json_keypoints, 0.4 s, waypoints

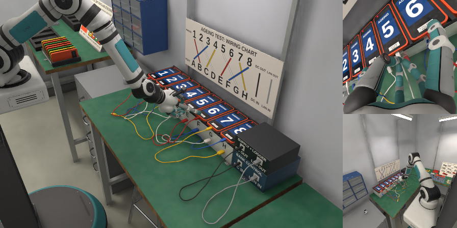R 667 -285 104, 75 4 -66, -66 -3 -75, 4, tips 0 -5 143, 89 -29 145, 8 10 146, -8 9 146, -89 -29 145. Base. Camera 35 -1236 861, 43 71 -57, 85 -52 -1
{"arm": {"points": [576.6, -289.9, 183.3, 674.7, -284.2, 113.3, 658.9, -285.0, 95.3], "thumb": [0.0, -5.2, 143.0], "index": [89.3, -29.1, 145.2], "middle": [7.9, 9.8, 146.1], "ring": [-8.2, 9.0, 146.1], "little": [-89.4, -29.2, 145.1]}, "base": [0.0, 0.0, 0.000]}

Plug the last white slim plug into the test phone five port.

{"arm": {"points": [580.0, -289.5, 181.7, 679.4, -285.8, 113.7, 666.7, -286.2, 98.2], "thumb": [0.0, -4.3, 142.6], "index": [89.2, -29.2, 145.2], "middle": [3.6, 4.2, 143.2], "ring": [-3.0, 4.6, 142.9], "little": [-89.0, -29.1, 145.3]}, "base": [0.1, 0.0, 0.000]}
